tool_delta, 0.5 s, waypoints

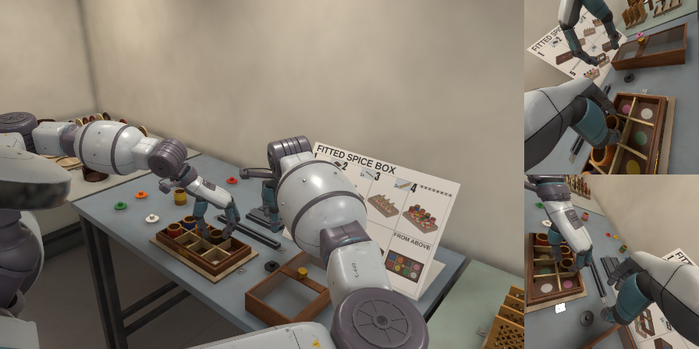R 32 566 931, 0 100 1, -7 -1 100, 52, tips 21 22 154, 34 94 155, 9 94 155. L -125 652 993, 1 100 1, -100 1 -7, 34, tips 21 -29 153, 30 -83 155, 5 -84 155. Base. Camera 1511, 0 43 90, 100 -1 0

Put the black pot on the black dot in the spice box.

R500500500500500500501t500500500i500500500m500500500 L500500500500500498502t500501500i500499500m500499500 B500500500
